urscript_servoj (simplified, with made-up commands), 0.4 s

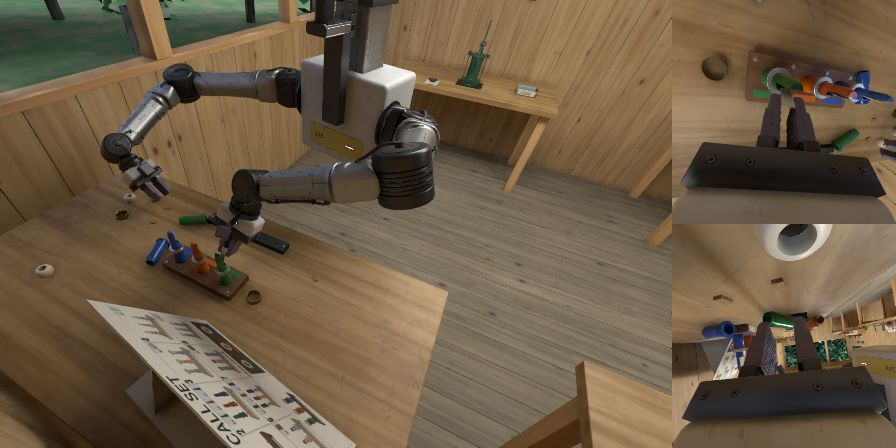R joints 87 61 -105 83 -43 74 -98, 514 -349 62, -19 67 -72, -96 -27 0, 24. L joints 107 25 -116 108 -109 56 -73, 552 48 126, 45 -16 -88, 20 -94 27, 11. Torso joints 454. Base. Camera 827 548 692, -61 -43 -67, -62 78 6
right: servoj([1.5247, 1.0688, -1.8381, 1.4408, -0.7471, 1.2859, -1.7167])
right: rq_move(191)
left: servoj([1.8703, 0.4360, -2.0174, 1.8882, -1.9077, 0.9802, -1.2677])
left: rq_move(224)
set_torso([0.454])
set_base([0.000, 0.000, 0.0000])

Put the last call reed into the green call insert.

right: servoj([1.5259, 1.0686, -1.8380, 1.4377, -0.7474, 1.2890, -1.7177])
left: servoj([1.8854, 0.3650, -2.0443, 1.8261, -1.8415, 1.0625, -1.3320])
left: rq_move(229)
set_base([0.000, 0.000, 0.0001])
